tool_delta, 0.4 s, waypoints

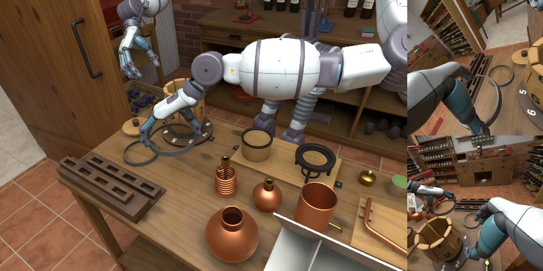R -246 417 923, 52 79 -33, -60 6 -80, 80, tips 21 8 153, 29 108 154, 6 108 155. L -127 504 611, -3 100 0, 98 3 20, 119, tips 21 20 148, 30 -138 148, 6 -139 149. Base. Camera 654, -4 64 77, 100 6 0

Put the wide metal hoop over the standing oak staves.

R500500501500500500501t500500500i500500500m500500500 L563516416500500489500t500482504i499512503m501508502 B500500500
